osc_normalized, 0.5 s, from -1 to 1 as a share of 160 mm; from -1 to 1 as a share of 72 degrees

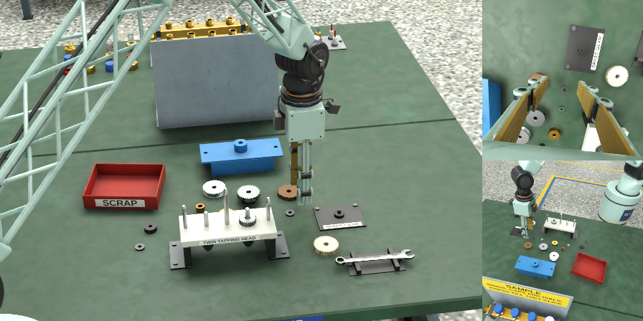R 80 -845 74, 0 -1 -100, -80 60 -1, 69. Base. Camera -879 233 1137, 60 -56 -57, -69 -72 -3

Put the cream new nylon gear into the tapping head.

[-0.626, 0.270, -0.004, 0.000, 0.000, 0.000, 0.21, 0.000, 0.000, 0.000]
